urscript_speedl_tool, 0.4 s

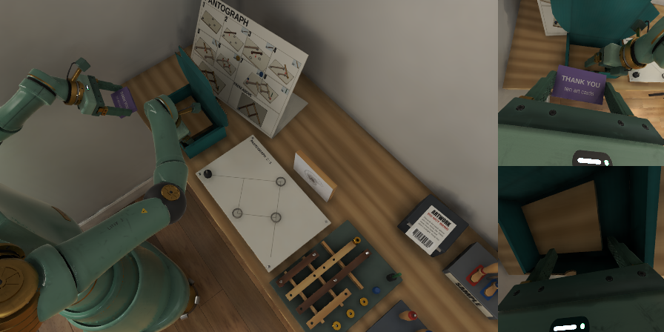R -277 915 577, 1 94 33, 57 27 -78, 94. L -420 769 591, 63 71 31, 44 0 -90, 87. Base. Camera 955, -5 90 43, 100 6 0

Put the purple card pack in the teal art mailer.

speedl(in_tool([0.023, 0.004, -0.111, 0.04, 0.00, 0.00]), a=5) # right
rq_move(57) # right
speedl(in_tool([0.000, 0.000, 0.000, 0.00, 0.00, 0.00]), a=5) # left
rq_move(75) # left
set_base([0.000, 0.000, 0.000])
